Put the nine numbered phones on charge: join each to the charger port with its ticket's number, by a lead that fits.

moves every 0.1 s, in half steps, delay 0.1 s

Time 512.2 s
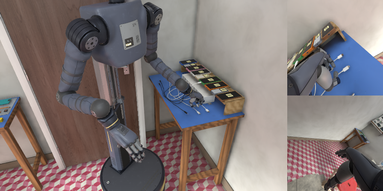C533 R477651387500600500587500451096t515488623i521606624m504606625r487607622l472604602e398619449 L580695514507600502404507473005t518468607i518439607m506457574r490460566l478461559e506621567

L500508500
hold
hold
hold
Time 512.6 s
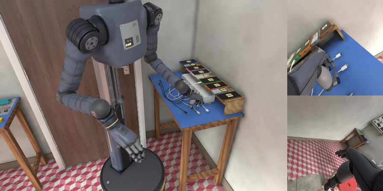C533 R477651387500600500587500451096t515488623i521606624m504606625r487607622l472604602e398619449 L580697514507600502404507473005t518468607i518439607m506457574r490460566l478461559e506621566

L506510489
L511524478502498500500
L511530476
L508530483500498500500
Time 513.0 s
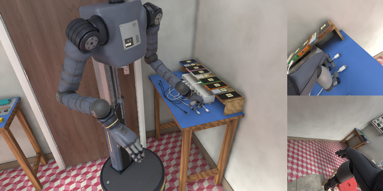C533 R476651387500600500587500451096t515488623i521606624m504606625r487607622l472604602e398619449 L581699512507600502404507472005t518468607i518439607m506457574r490460566l478461559e507623563

L504524493
L500518498e509502496
hold
hold
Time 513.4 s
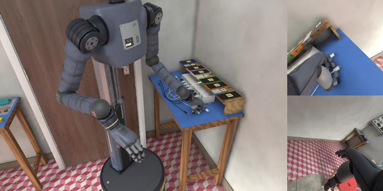C533 R476651387500600500587500451096t515488623i521606624m504606625r487607622l472604602e398619449 L582704509507600502404507472005t517468606i518439607m506457574r490460566l478461559e509624559

L502504502
hold
Lt500497501i500504500
Lt500496501
